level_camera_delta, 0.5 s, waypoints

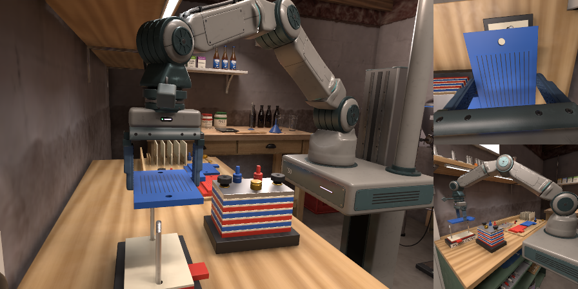R -85 144 452, -1 100 1, -96 -1 -29, 99. Base. Camera 1180, 1 17 99, 100 -4 0

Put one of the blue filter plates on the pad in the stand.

R489515479499500501487 B500500500
